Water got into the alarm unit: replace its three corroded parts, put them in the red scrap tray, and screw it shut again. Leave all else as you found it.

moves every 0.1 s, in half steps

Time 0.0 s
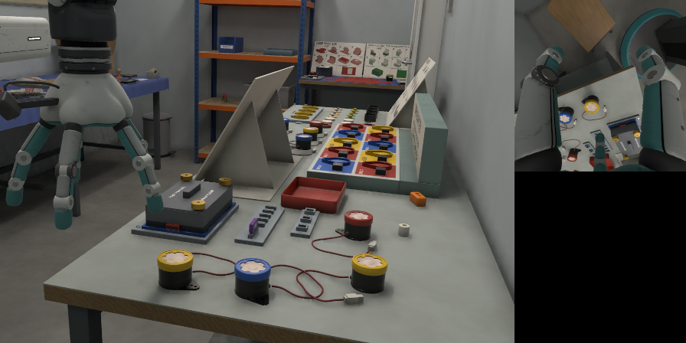C516 R450553403500600500504500600158t500410647i585472647m553573647r447573647l415472647e407405440

R499498501
B502504497
B506514491
B512527482
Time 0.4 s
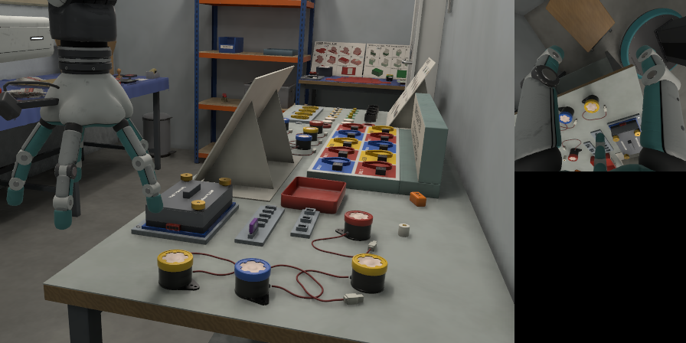C516 R450553404500600501506499600158t500410647i585472647m553573647r447573647l415472647e407405441

B517539473
B522548466
B525553463
B526555461
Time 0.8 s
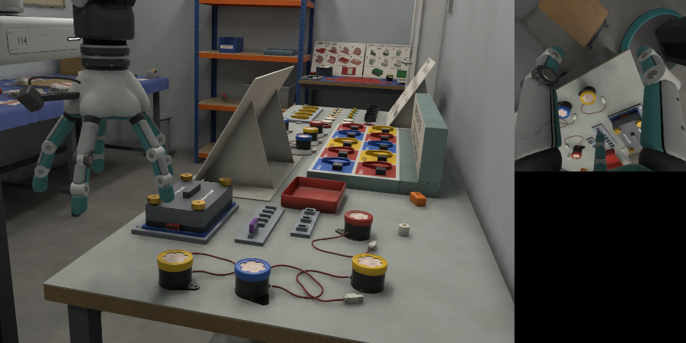C516 R453553416500600500516500599158t500410647i585472647m553573647r447573647l415472647e414405455

B525553462
B522548466
B518539472
B512528480
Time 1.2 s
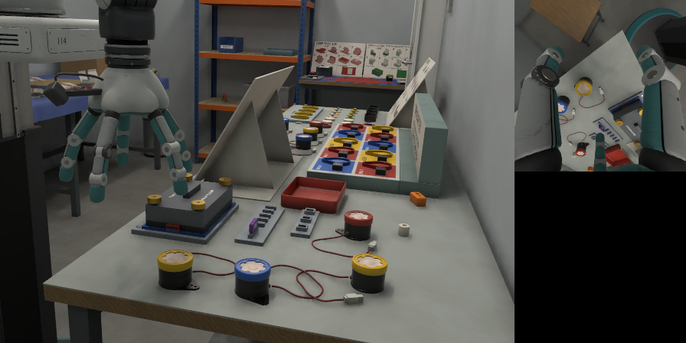C516 R458553425500600500525500597158t500410647i585472647m553573647r447573647l415472647e422405468

B506515490
hold
hold
hold
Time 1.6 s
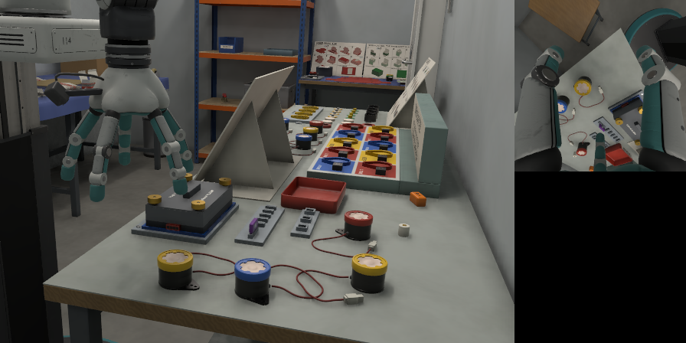C516 R457553425500600500527500596158t500410647i585472647m553573647r447573647l415472647e423405470

hold
hold
hold
hold
hold
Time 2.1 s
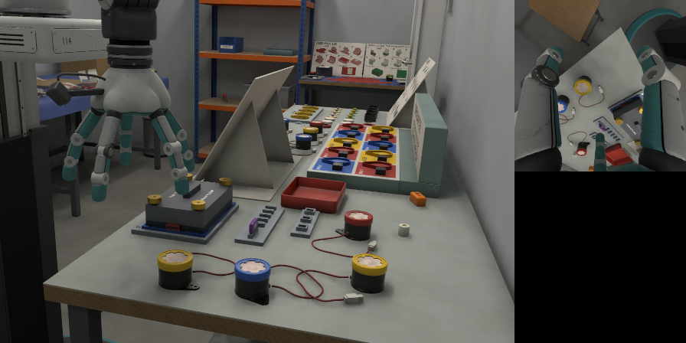C516 R458553425500600500526500596158t500410647i585472647m553573647r447573647l415472647e423405470

R497496508500508500500t500504500i496501500m498497500r502497500l504501500
R498494518500516500500t500507500i493502500m496494500r504494500l507502500
R499490523500522500500t500510500i491503500m494492500r506492500l509503500
R499488526500528500500t500510500i491503500m494492500r506492500l509503500
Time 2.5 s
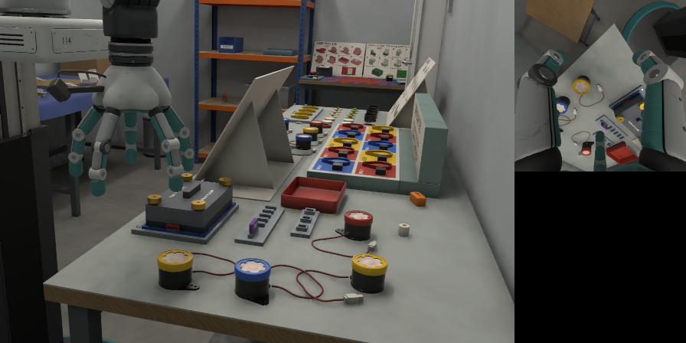C516 R458552428500600500536500593149t500418647i578474647m548566647r452566647l422474647e423404472

R498490530500538500500t500508500i490503500m494492500r506492500l510503500
R497490532500544500500t500506500i490503500m494492500r506492500l510503500
R496488534500550500500t500505500i490504500m494491500r506491500l510504500
R498488535500554500500t500506500i490504500m494491500r506491500l510504500
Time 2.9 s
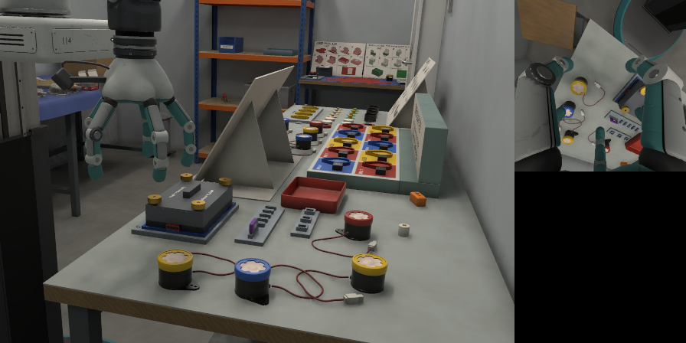C516 R457550435499600500563500577125t500427647i566478647m541556647r459556647l434478647e422401476

R499488533500556500500t500507500i490504500m494491500r506491500l510504500
R498488530500556500500t500508500i489503500m493491500r507491500l511503500
R497488529500556500500t500508500i489503500m493491500r507491500l511503500
R497490529501558498500t500508500i489503500m493491500r507491500l511503500
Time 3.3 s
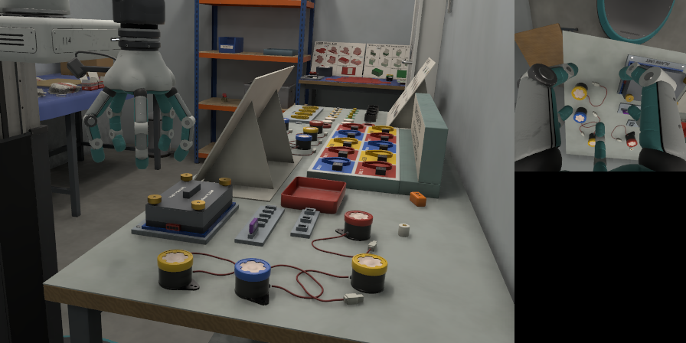C516 R458548441499600500589501545101t500437647i553483647m533545647r467545647l447483647e421399481

R497490529501558498500t500508500i489504500m493491500r507491500l511504500
R500490529500556500500t500508500i489504500m493491500r507491500l511504500
R500490529500556500500t500509500i489504500m493491500r507491500l511504500
R498488528500558500500t500510500i489503500m493490500r507490500l511504500
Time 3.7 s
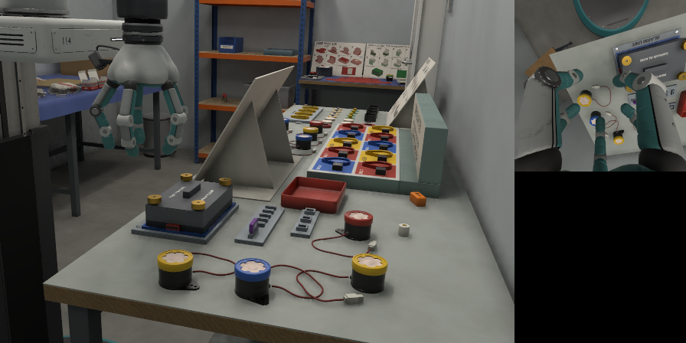C516 R458546448500600500600500505076t500447647i540487647m525535647r475535647l460487647e420396485

R497490529500558500500t500511500i489503500m493490500r507490500l511503500
R498490530500556500500t500511499i489504499m493490499r507490499l511503499
R497490532501556498500t500511499i494502499m496495499r504495499l506502499
R497490532501556498500t500511500i494502500m496495500r504495500l506502500
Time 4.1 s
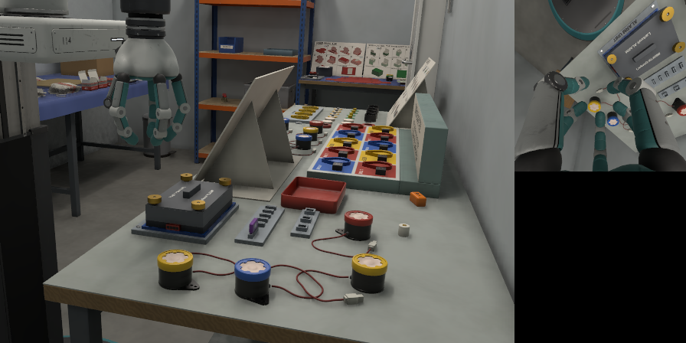C516 R457544454500600500593500463049t500461646i528491647m517524647r483524647l472491647e418394489

R497490532500556500500t500511500i495501500l505502500
R497490532502554501500t500510500i496501500m498497500r502497500
R498490530500548500500t500508496i487504494m492488494r508489494l513504494
R497492529500542500500t500501500i499500500m500499500r500499500l501500500
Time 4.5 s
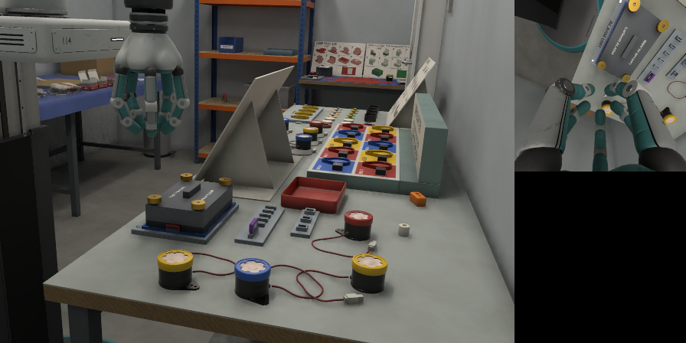C516 R457542461499600500572500430032t500474646i522493646m513518646r487519646l479493646e416392494

R498494528501534498500t500501501
R497498525501528498500t500507498i492503496m495493496r505493496l508503496
R499502519500520500500t500499501i503500501m501502501r499502501l497499501
R499502512500514500500t500501500i500501500m499500500r501500500l499500500
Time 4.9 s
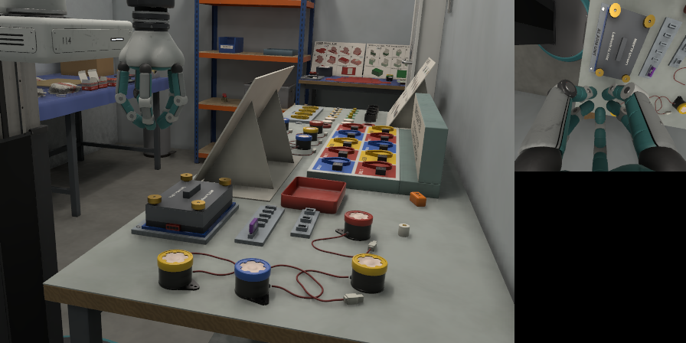C516 R457542466500600500555500417023t500478645i517494644m511514644r489514644l483495644e415391496

R498502506t500497502i507498503m504506503r496506503l493498503
hold
hold
hold
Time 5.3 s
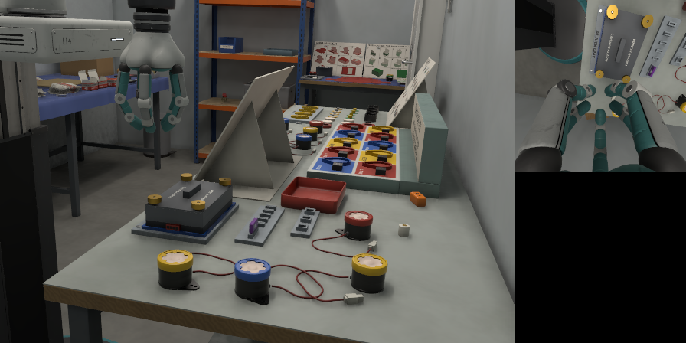C516 R457542467500600500553500415034t500475647i524493646m514520647r486520647l477493646e415391497

hold
hold
R496498499
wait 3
R498504499
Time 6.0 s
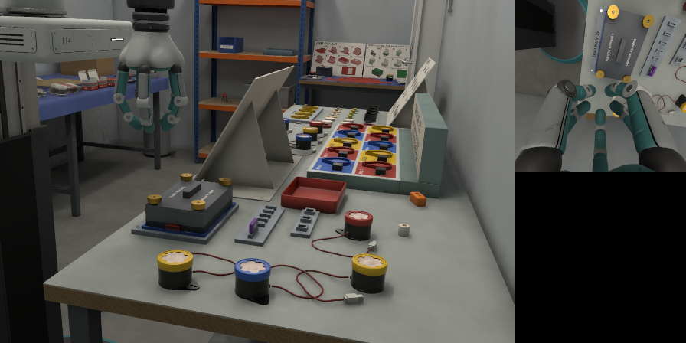C516 R457542467500600500553500415034t500475647i524493646m514520647r486520647l477493646e415391497

R498516499e501518498
R498532499e500534500
R497546501e502544497
R497550501e508546496
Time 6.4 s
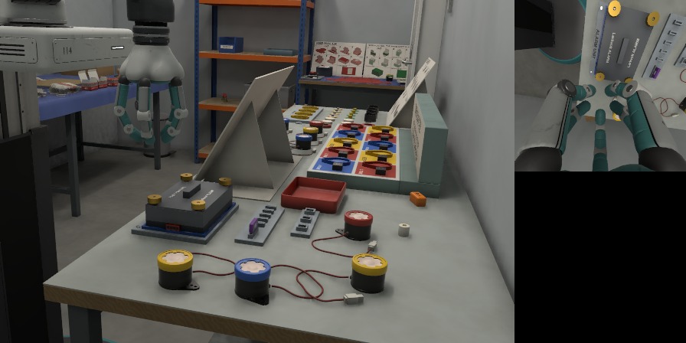C516 R457548467500600500553500415034t500475647i524493646m514520647r486520647l477493646e416397496

R500546500e505544496
R500540500e500542500
R498538499e499542502
R497532501e492538504
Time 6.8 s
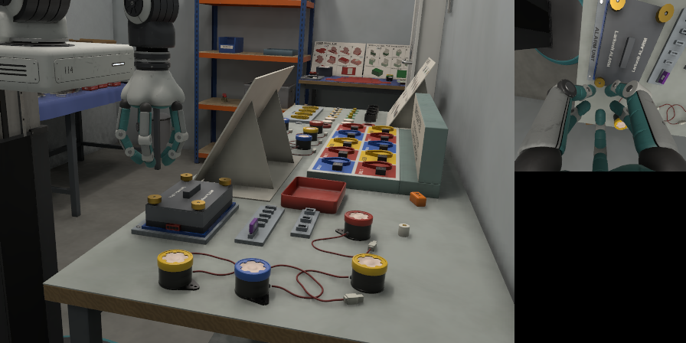C516 R457558467500600500553500415034t500475647i524493646m514520647r486520647l476493646e417407495

R497518501e488528507
hold
R498498499
hold
